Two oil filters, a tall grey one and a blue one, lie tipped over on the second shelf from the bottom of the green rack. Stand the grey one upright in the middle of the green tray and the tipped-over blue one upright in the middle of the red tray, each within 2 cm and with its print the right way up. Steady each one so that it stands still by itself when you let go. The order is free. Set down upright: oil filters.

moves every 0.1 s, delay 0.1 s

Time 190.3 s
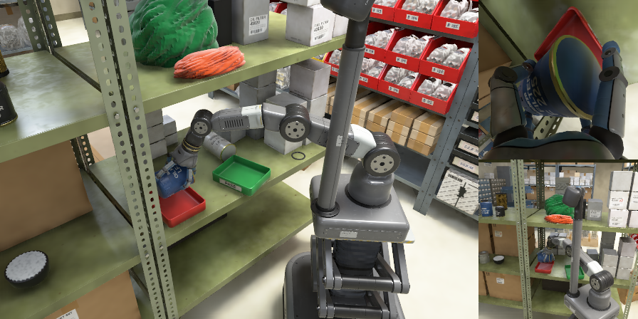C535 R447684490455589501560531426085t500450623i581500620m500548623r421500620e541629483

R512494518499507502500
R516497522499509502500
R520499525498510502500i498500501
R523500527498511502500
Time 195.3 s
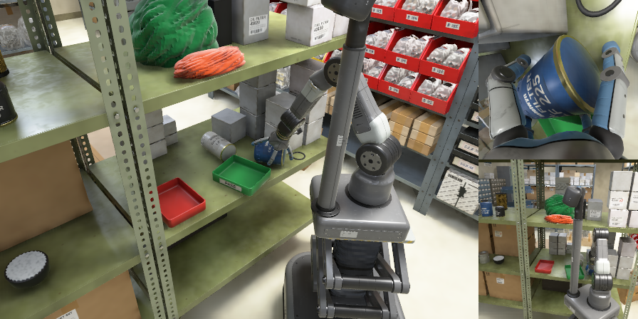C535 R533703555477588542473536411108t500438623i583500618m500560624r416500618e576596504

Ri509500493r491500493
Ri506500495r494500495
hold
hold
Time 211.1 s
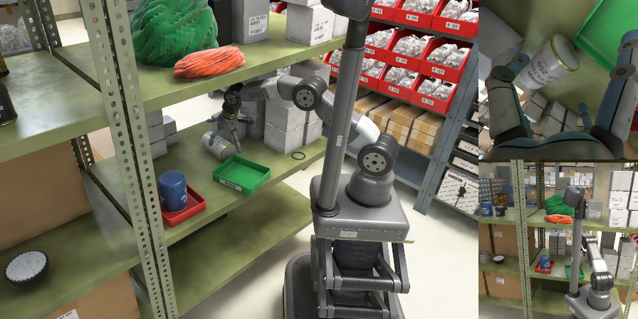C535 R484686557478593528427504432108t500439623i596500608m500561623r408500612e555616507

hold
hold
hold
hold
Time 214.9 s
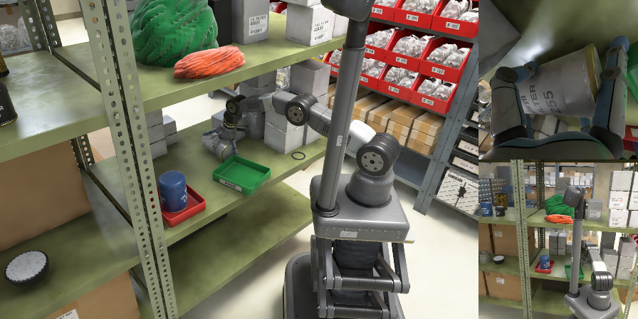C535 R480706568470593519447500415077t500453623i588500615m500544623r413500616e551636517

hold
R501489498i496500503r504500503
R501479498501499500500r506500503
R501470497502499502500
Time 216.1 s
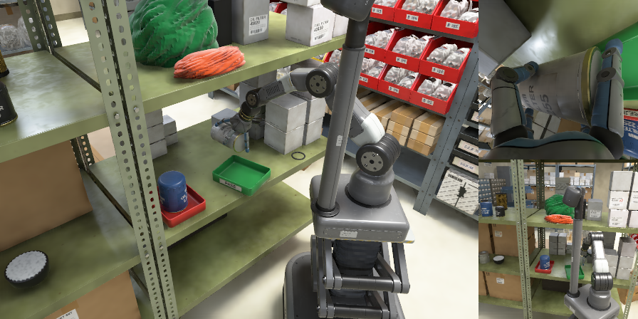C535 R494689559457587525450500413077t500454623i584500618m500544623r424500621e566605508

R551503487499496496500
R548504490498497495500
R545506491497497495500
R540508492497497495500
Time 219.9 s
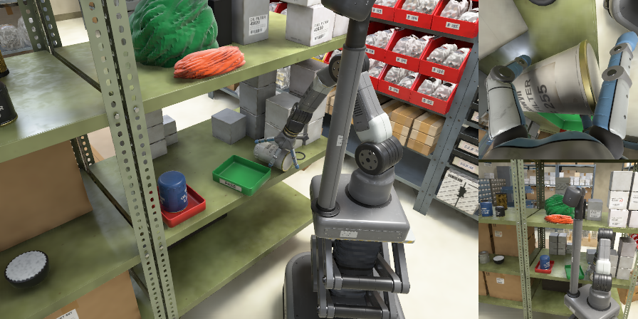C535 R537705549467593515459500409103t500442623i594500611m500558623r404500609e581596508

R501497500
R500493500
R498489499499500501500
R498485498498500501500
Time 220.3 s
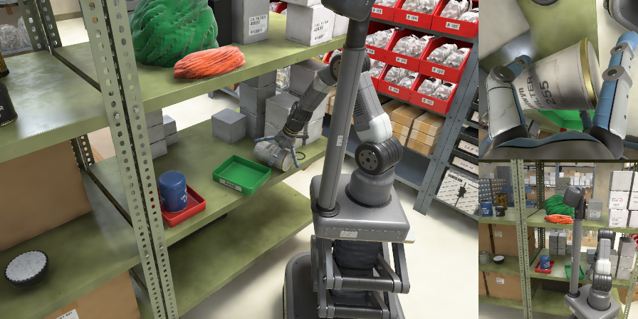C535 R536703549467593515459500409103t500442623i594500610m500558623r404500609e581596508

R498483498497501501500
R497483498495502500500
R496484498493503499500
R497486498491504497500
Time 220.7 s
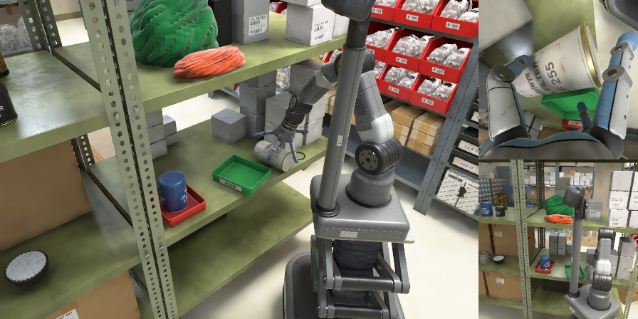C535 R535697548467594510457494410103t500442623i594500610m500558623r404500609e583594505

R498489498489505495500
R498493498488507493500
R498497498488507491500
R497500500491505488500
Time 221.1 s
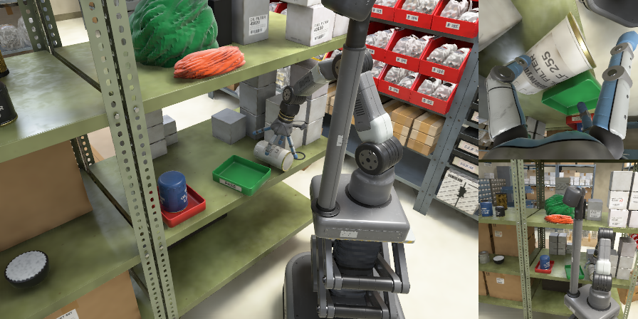C535 R534693547476597497448485416103t500442623i594500610m500558623r404500608e582595506

R496502502494504486500
R493502506496502485500
R491502510498501485500
R490502511499501487500
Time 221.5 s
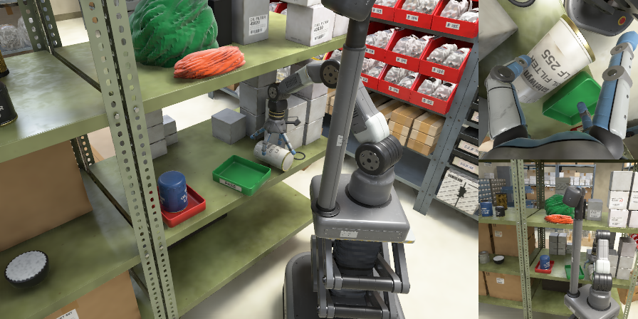C535 R532694549497599489441490420103t500442623i594500610m500558623r404500608e575601511

R490501511499501489500
R491500510498501491500
R492499510497501492500
R494500508497502492500
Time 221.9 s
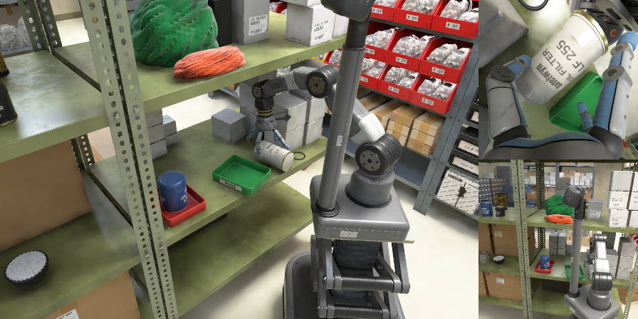C535 R528695554513598487438498421103t500442623i594500610m500558623r404500608e566611516

R496501506497502492500
R498501505498502493500
R499502504498502494500
R500503502497502494500
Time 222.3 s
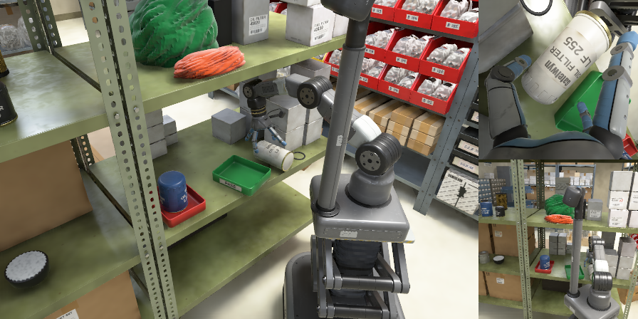C535 R526696557524595482436502423103t500442623i594500610m500558623r404500608e561622521

R501504501497502495500
R502506500498502496500
R502508500498502496500
R502511499498501496500
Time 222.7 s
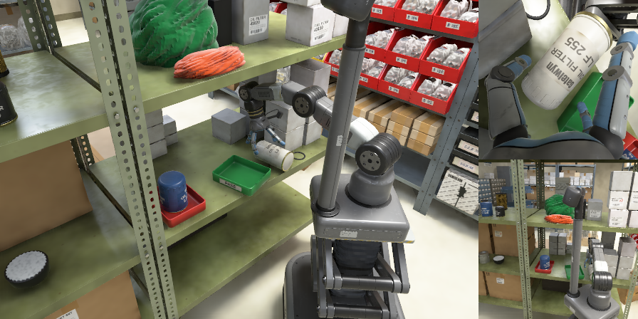C535 R527698558531593477434504425103t500442623i594500610m500558623r404500608e558632523

R503513499499501497500
R503513499
R502510499500500500500
R501506499
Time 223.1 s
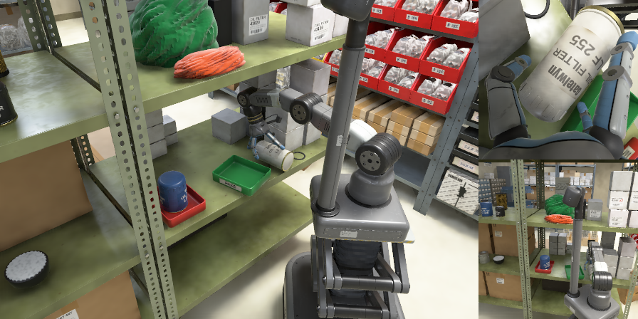C535 R527704558534591476433505426103t500442623i594500610m500558623r404500608e557639525

R501501499500500500500
hold
hold
R501499501t500506500i502500498m500495500
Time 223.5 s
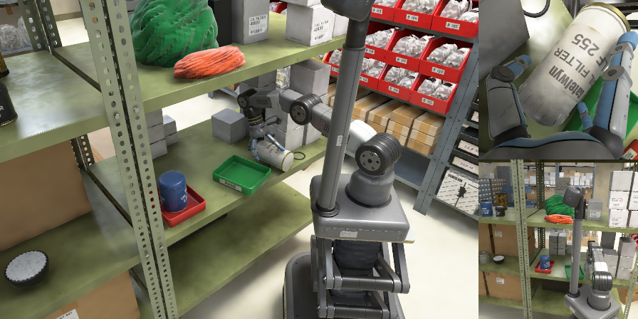C535 R528705558534591475433505426103t500442623i594500610m500558623r404500608e557640525

R502499502t500512500m500489500
Rm500489500
Rt500508500m500489500
R501499499t500504500m500488500
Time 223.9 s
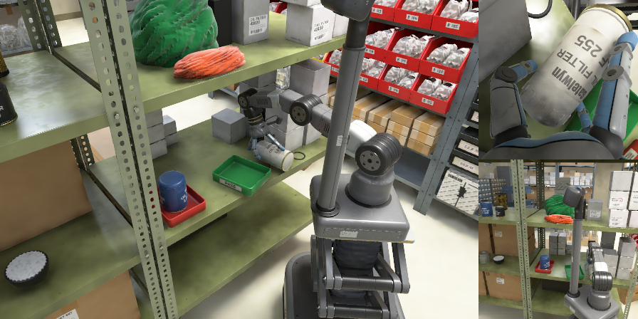C535 R528705559534591475433505426083t500453623i594500611m500549623r404500608e557640525

Rt500492500m500488500
Rt500496500m500496499r501500501
Rt500505500i500500499m500488498r504500503
Rt500516499i497500502m500480495r505500504
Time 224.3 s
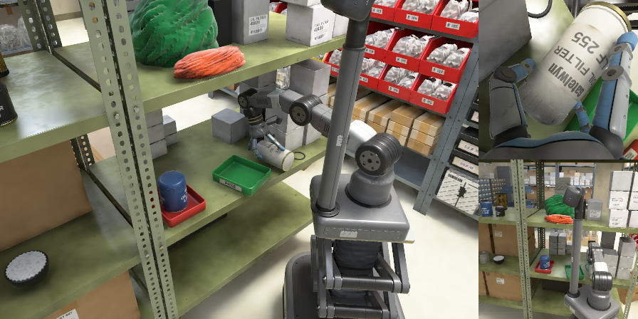C535 R528705558534591475433505426078t500449623i593500611m500540623r404500609e557641525

Rt500516498i495500504m500479494r505500504
Rt500521497i496500503m500473492r505500504
Ri496500503r505500504
Rt500521497i496500503r506500504
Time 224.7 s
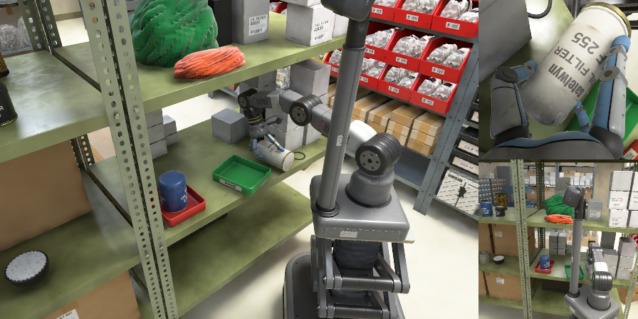C535 R528705558534591475433505426073t500452623i590500614m500539623r410500614e557641525

Rr506500504
R501498499i496500503r506500504
R501493498501499503500i495500503r506500503
R502487497502499506500r506500503
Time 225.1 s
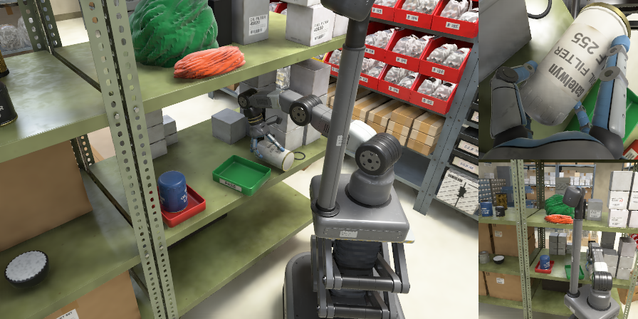C535 R528705558534591475433505426073t500452623i589500614m500539623r417500618e557641525

R503482495503499508500r505500503
R503480494505498510500i494500504m500472491r505500502
R503480492508498512500i494500503
R505481490510498513500
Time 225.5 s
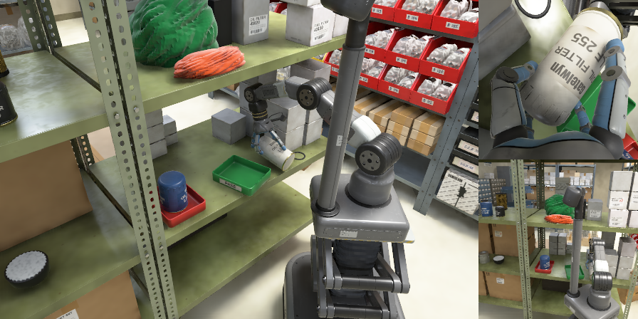C535 R528699557522596482435501424073t500453623i584500618m500539623r423500621e561624522

R506484489510498513500
R506487489511498513500i496500502
R507488489511499513500
R507489489511499514500
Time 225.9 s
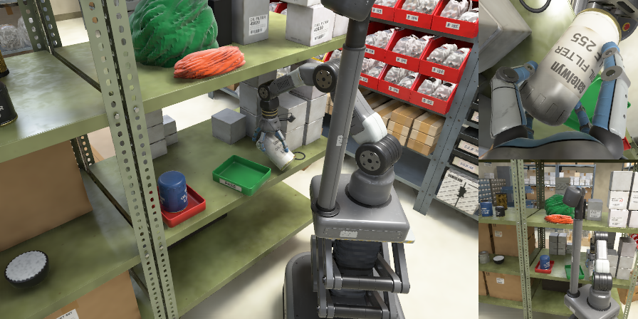C535 R530693553503600498437500422073t500453623i580500620m500539623r425500622e570605512

R507490490511499514500
R506490491510498513500
R505488493510498514500
R505484494511498514500
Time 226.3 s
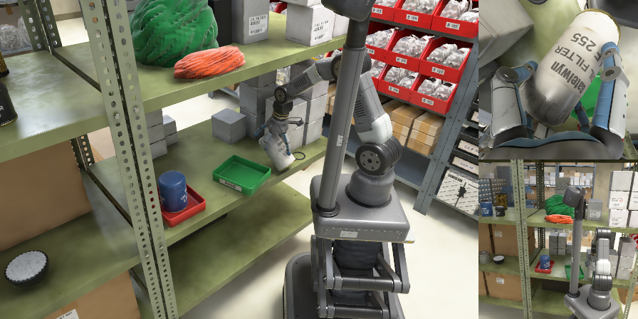C535 R532690549482597513439500421073t500453623i579500620m500539623r425500622e580594503

R505477495511498514500
R503471495510498513500
R499467495508498510500
R494468494505497507500
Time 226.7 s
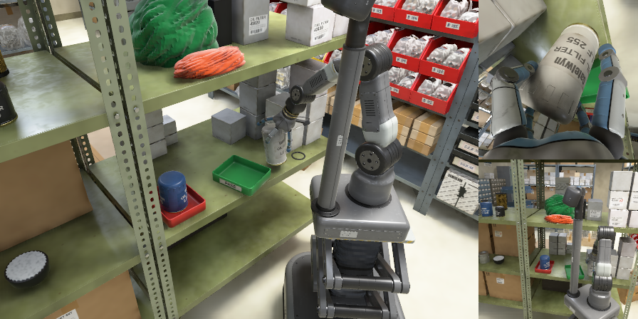C535 R533680547462589527441500419073t500453623i577500621m500539623r425500622e591587493

R487474491503497505500
R482482487502497504500
R475490481501497502500
R470495478
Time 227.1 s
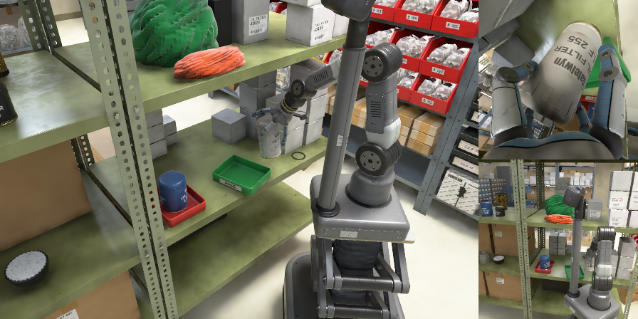C535 R526671543455584529445500416073t500452624i577500621m500539623r425500622e595585488

R469498477500498500500
R471499477499497499500
R473500479499497499500
R476502481498497498500
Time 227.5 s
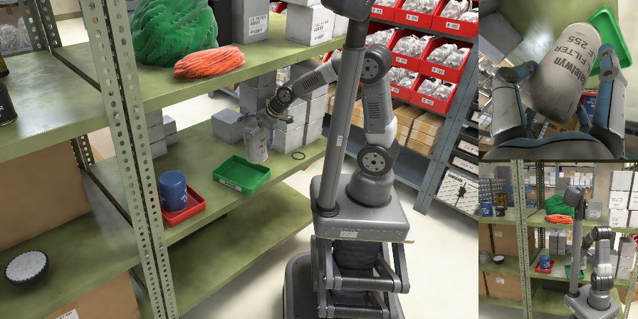C535 R512671534455585527448500415073t500453624i577500621m500539623r425500622e590586487

R480504484498497498500
R484507488498498497500
R490509492498499497500
R494509494498499497500
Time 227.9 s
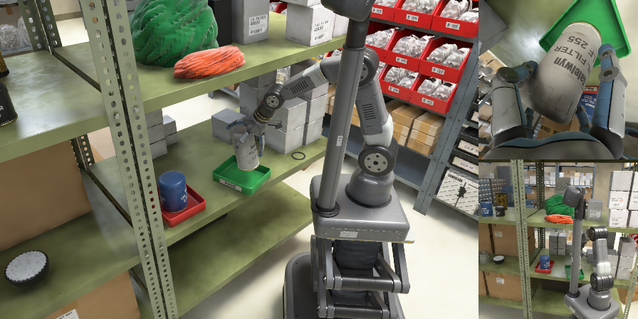C535 R504674527458588524451500413073t500453624i577500621m500539623r425500622e582589489

R498504497498500498500
R500499499499500499500
hold
hold
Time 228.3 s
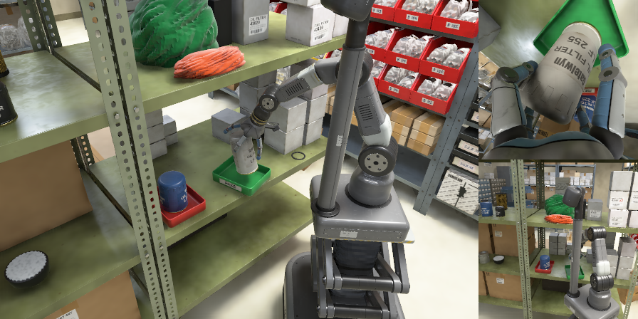C535 R502677527461589522451500413073t500453624i577500621m500539623r425500622e579590490

hold
hold
hold
hold
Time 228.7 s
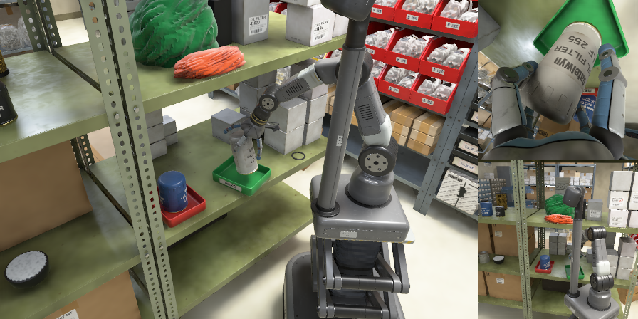C535 R502677527461589522451500413073t500453624i577500621m500539623r425500622e579590490

R495501503
R488505506
R487510506
R489512505
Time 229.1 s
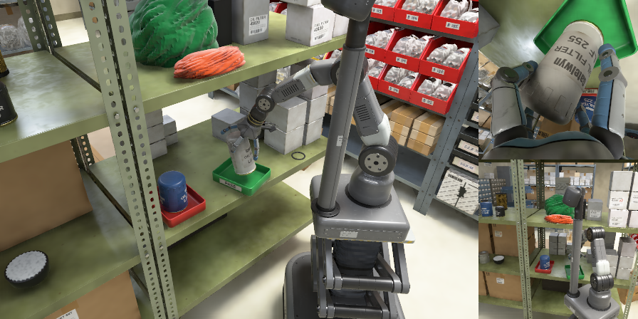C535 R499679528461589522451500413073t500453624i577500621m500539623r425500622e576592491

R493512503
R497511501
R500509500
R502507499
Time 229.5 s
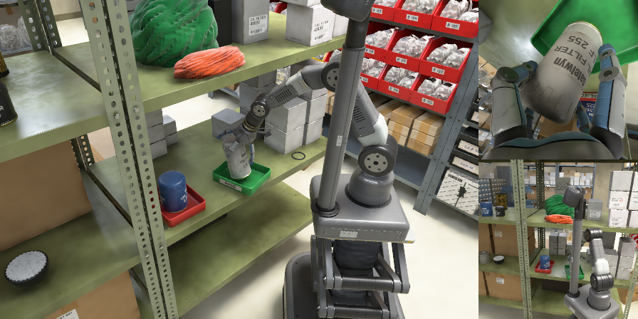C535 R496685530461589522451500413073t500453624i577500621m500539623r425500622e571595493

R505503497501500501500
R510501495501500502500
R512501494
R513502493
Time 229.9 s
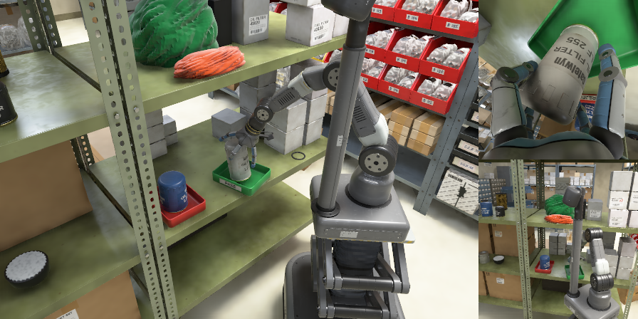C535 R498687528459588523451499413073t500453624i577500621m500539623r425500622e572595493

R512502493500500499500t500520496i498500500m500473492
R510501494
R505499497499500499500
R503499499
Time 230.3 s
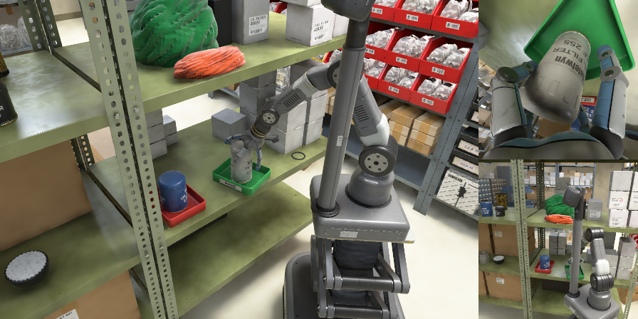C535 R503688526459588522451500413073t500453623i575500622m500539623r425500622e574593491

hold
hold
R501498500500500500500
hold
hold
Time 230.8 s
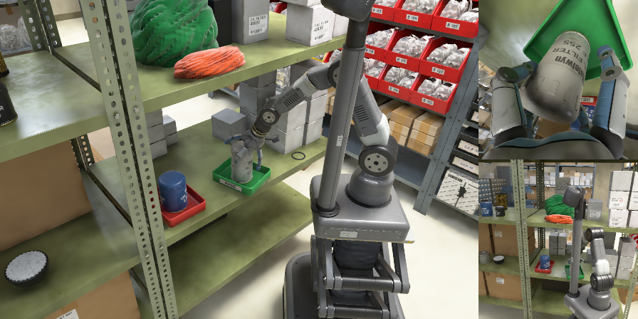C535 R503688526460589522451499413073t500453623i575500622m500539623r425500622e574593492

R501498499
hold
R501498500
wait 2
Rt500519497m500474493
R501499500t500509499m500487498
R501500499t500499500m500500501
Rt500498500m500502500
Rt500496501m500504500
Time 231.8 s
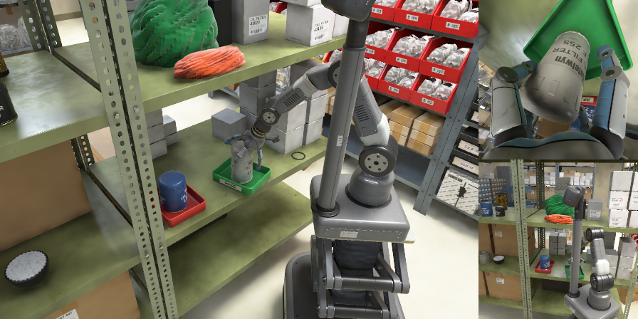C535 R503688526459589522451499413076t500451623i575500622m500540624r425500622e574593492

Rt500487501i507500497m500519499r493500497
Rt500485500i513500493m500521499r489500494
Rt500490499i516500491m500515499r485500492
Rt500499499i513500492r489500493
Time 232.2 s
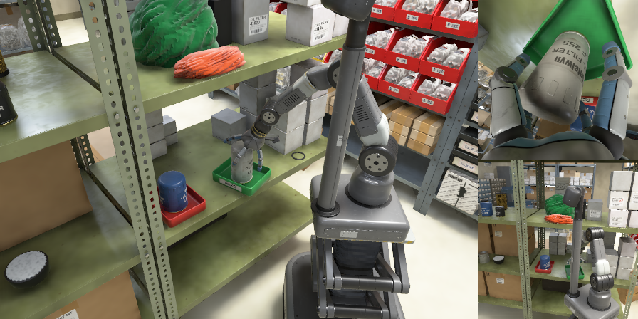C535 R503688526460589522451499413106t500438624i583500618m500557623r418500618e574593492

Rt500504499m500501500r491500493
R501498500i506500495r495500496
Rr497500497
R501498500r497500498
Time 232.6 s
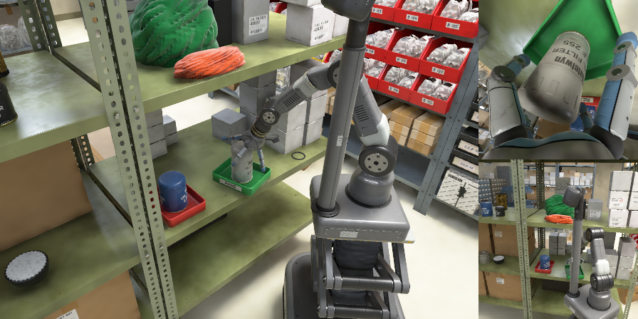C535 R503688526460589522451499413106t500441623i594500611m500560623r408500613e574593492

R505493497t500499500r496500496
R511486494
R517480489
R523477483
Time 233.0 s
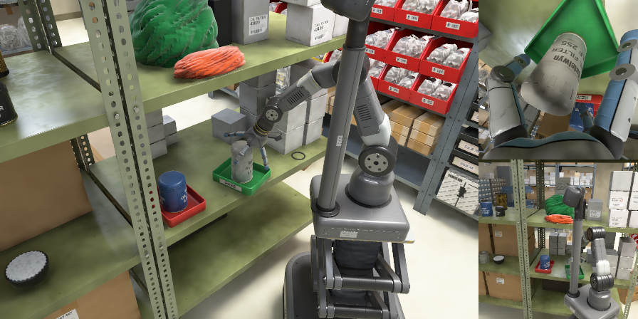C535 R506684524460589522451499413107t500440623i596500609m500560623r405500609e577591490

R529476476
R533478471500500499500
R534483469
R532489470
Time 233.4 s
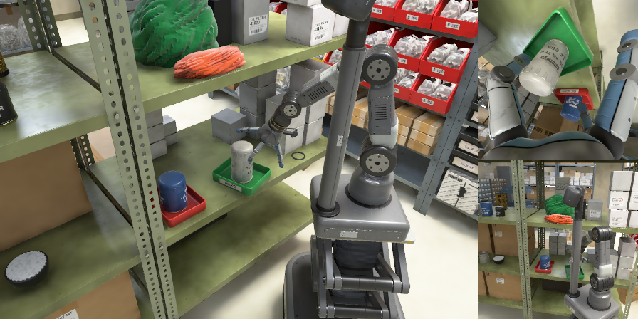C535 R519674513460589522451500413107t500440623i596500609m500560623r404500608e593585482

R528494475
R523497481
R515498488
R507499494
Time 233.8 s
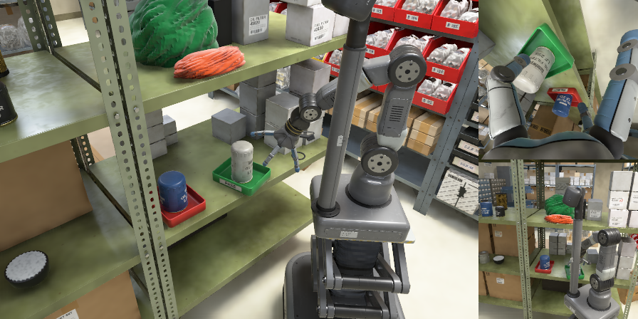C535 R530672504460589522451500413107t500440623i596500609m500560623r404500608e607584477

hold
hold
hold
hold
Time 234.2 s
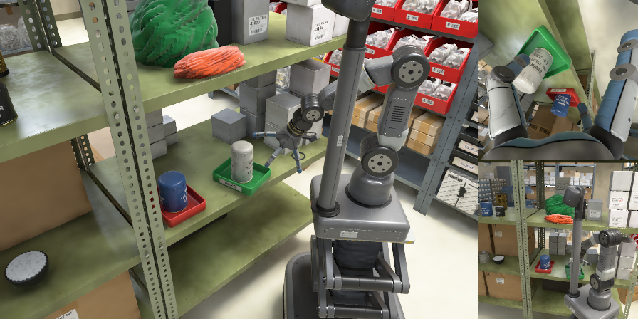C535 R530672503460589522451500413107t500440623i596500609m500560623r404500608e609584477

hold
hold
hold
hold
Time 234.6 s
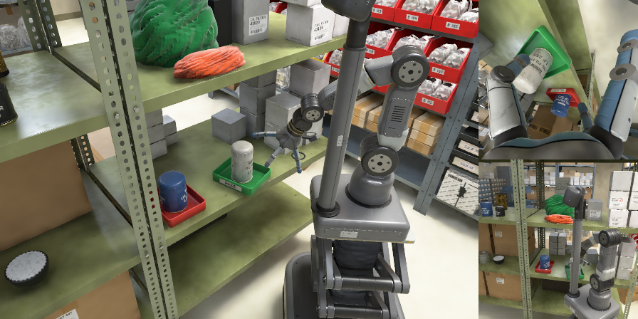C535 R530672503460589522451500413107t500440623i596500609m500560623r404500608e609584477

done
